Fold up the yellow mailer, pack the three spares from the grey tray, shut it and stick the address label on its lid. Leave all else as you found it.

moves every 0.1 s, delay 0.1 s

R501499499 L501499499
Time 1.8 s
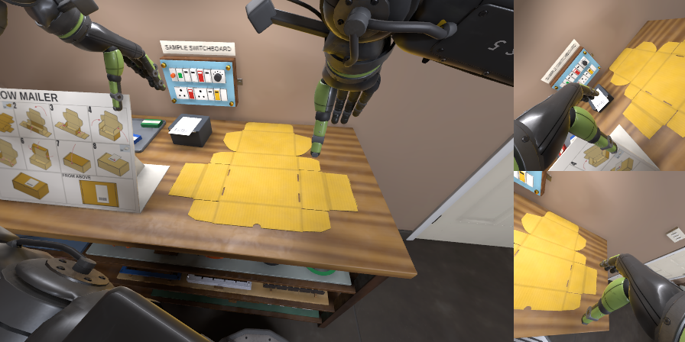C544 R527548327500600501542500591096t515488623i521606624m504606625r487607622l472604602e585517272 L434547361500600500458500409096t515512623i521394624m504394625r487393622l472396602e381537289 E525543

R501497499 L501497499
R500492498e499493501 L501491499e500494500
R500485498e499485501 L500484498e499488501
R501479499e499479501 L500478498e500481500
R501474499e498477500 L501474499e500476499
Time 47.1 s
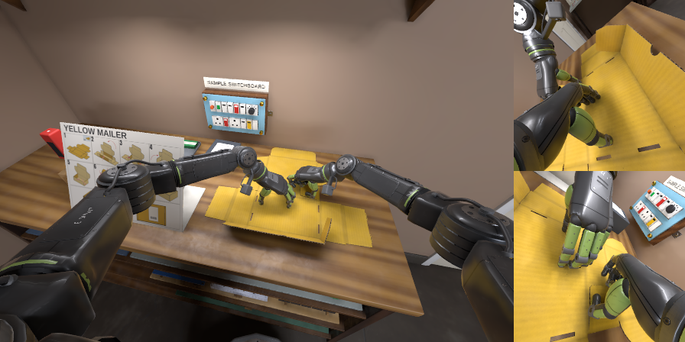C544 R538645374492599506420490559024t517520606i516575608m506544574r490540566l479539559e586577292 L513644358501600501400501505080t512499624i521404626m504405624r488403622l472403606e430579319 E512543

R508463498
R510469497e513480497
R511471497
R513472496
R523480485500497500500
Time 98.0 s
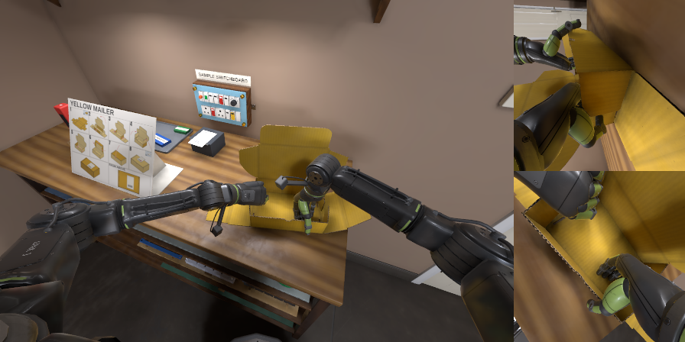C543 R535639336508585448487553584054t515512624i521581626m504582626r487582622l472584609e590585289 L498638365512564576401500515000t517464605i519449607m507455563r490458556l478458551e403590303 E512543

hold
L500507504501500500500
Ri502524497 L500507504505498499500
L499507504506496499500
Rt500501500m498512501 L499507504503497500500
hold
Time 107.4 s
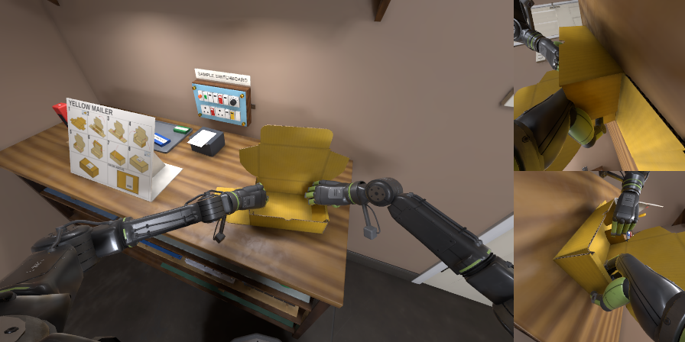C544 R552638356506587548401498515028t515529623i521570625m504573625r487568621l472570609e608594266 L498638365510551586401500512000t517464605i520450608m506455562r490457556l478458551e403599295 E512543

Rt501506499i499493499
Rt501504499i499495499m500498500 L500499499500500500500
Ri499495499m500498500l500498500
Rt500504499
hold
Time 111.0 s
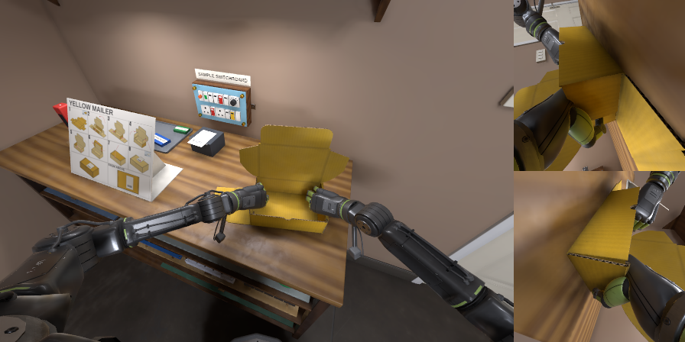C543 R553641358522565573403505525010t514537623i521561625m504562624r487568621l472559609e606603256 L498638366510550586401500512000t517464605i519449608m506455562r490457556l478458551e404600295 E512543

R501514498505500498500
R501514497507500498500
hold
hold
hold
R501515498507501497500
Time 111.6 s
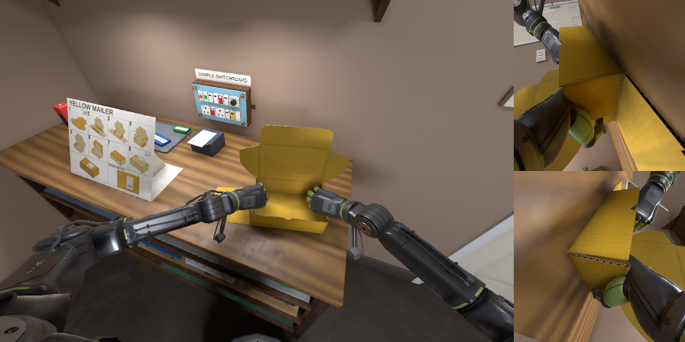C543 R553641358522564574403505525010t515536623i521560625m504562624r487568621l472559609e607604256 L498638366510550586401500512000t517464605i519449608m506455562r490457556l478458551e404600295 E512543

R501516497509501497500
hold
Rt500507498
hold
R501517498
hold
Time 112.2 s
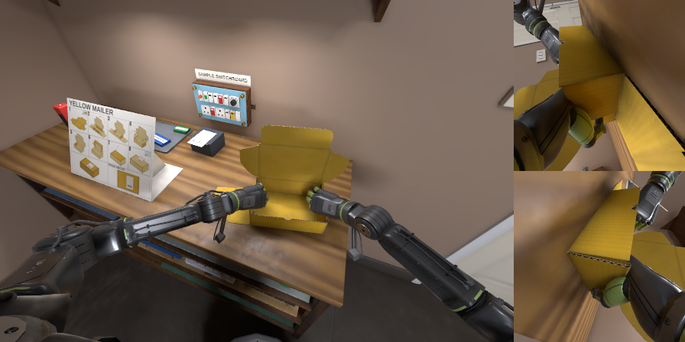C543 R553640358523562575403505525010t516536623i521560625m504562624r487568621l472559609e606604255 L498638366510550586401500512000t517464605i519449608m506455562r490457556l478458551e404600295 E512543

R501518498509500497500
R501518498510500497500
hold
hold
hold
R502514499505499499500t499504499i500497499
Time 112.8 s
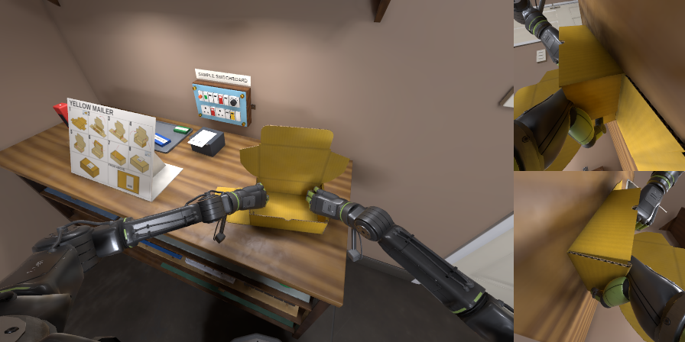C543 R553640358523561576403505525010t517536623i521560625m504562624r487568621l472559609e606605255 L498638366511550586401500512000t517464605i519449608m506455562r490457556l478458551e404600296 E512543

R502509499500497501500t500501500i500501500 Li501505497
R503504501498496502500t501498500i500502500m500502500r500502500l500502500
R503498502498496503500t501496500i500505500m500505500r500505500l500505500
R503495501499497503500t501492500i500508500m500507500r500507500l499512500
R502494500499497503500t499491500i500507500r500503500l500509500 L498506501
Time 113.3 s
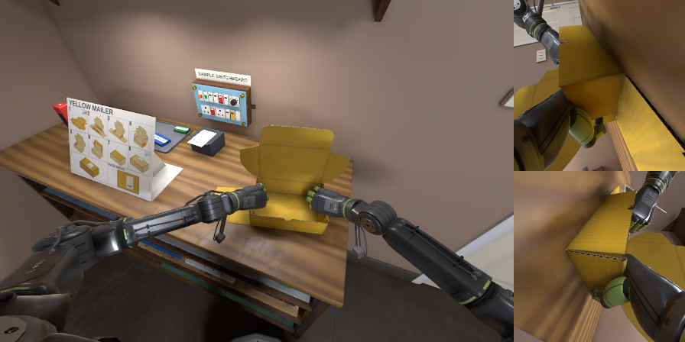C544 R553640358518567572402503521014t517534624i521562625m504564624r487570621l472561609e609599257 L498638365511550586401500512000t517464605i519449608m506455562r490457556l478458551e403600295 E512543

R501494500499498502500t499493501i500504500m500503501r500498500l500507500
R501493500499498502500t499496501i500501500m500502501l501503500
hold
R501498500t499499500
hold
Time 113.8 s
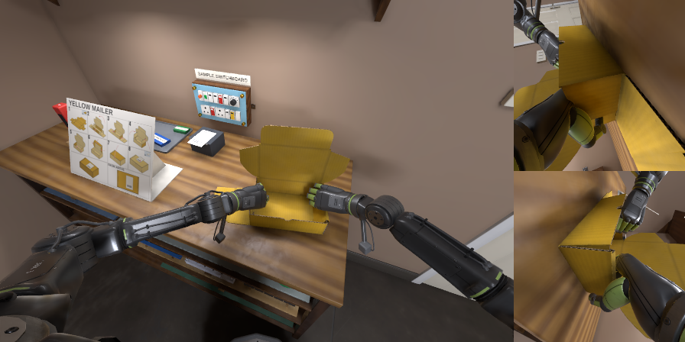C544 R554637358512570571402500517032t516524625i521572626m504570625r487571621l472572609e611596258 L498638365511550586401500512000t517464605i519449608m506455562r490457556l478458551e403600295 E512543

Ri500497499
Rt500505500i500498499m500495500r500496500l500495500 Lt501493497i501506496
Lt501489495i502509494
R499500500t500505500i500499500m500499500r500496500l500495500
Rt500505500i500501500m500501499r500496500l500495500 Lt501488494i502511493
Rr500496500l500495500
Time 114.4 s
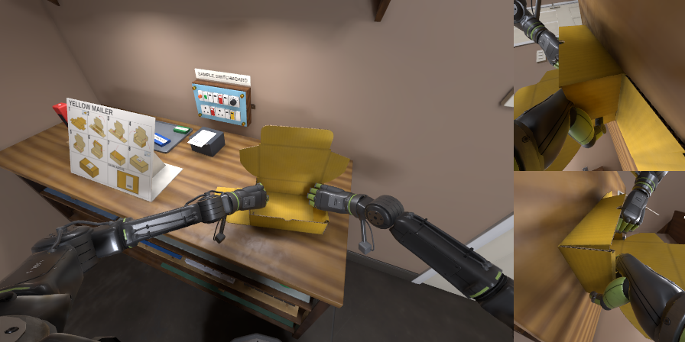C544 R553637358512569571401500517027t515529624i521572625m504569626r487566621l472567609e611596258 L498638365510550586401500512000t517464605i519449608m506455562r490457556l478458551e403600295 E512543

R500500500500501499500t500504500r500496500l500495500
Rt500504500r500501500l500495500
Rt499504500i500501500r500501500l500495500
Rt499504500l500495500
Rt500504500l500495500
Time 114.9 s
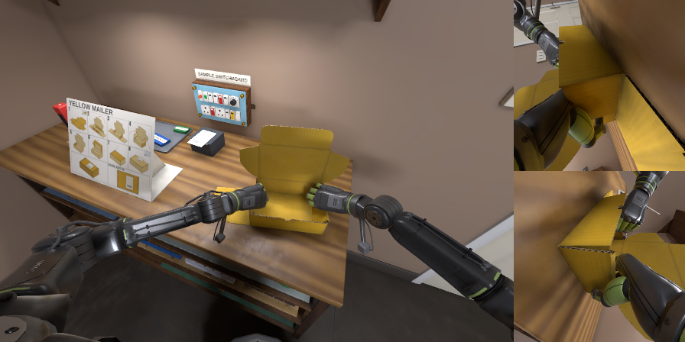C544 R553637358513569571402500518022t515535625i521574625m504570625r487565621l472559609e611596258 L498638365511550586401500512000t517464605i520450608m506455562r490457556l478458551e403600295 E512543

Rt500505500l500495500
Rt501504498i500498500m500499500r500502500l500511500
R500501500t501512495i500493499m500496499l501514500
Rt502519492i500489498m500494498l501512499
Rt502518492i500490498m500494498r501499500
